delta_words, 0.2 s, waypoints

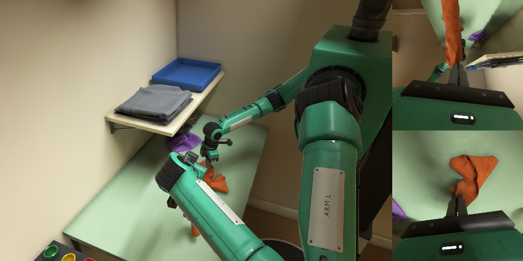R 72 862 948, -7 100 -3, 33 0 -94, 4. L 2 543 609, 22 55 80, -88 -24 41, 3. Base. Camera 953, 1 56 83, 100 -2 0

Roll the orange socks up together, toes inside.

R right 11 up 29 tipnear 1 cw 3 tipleft 3 open 1 L right 0 open 2 B500500500
